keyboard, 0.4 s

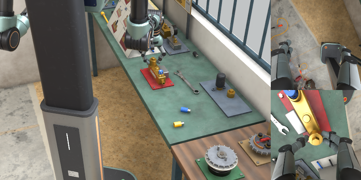R 75 974 1578, 0 100 0, -100 0 5, 35, tips 0 -27 145, 12 23 146, -12 27 146. L -419 849 1618, -2 97 26, 96 8 -25, 126, tips 0 75 145, 12 -74 147, -12 -74 147. Base. Camera 1043, -1 59 81, 100 1 0

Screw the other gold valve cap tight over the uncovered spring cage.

R> s1 q1 z9 thumb 0 -1 0 index 0 2 0 middle 0 1 -1
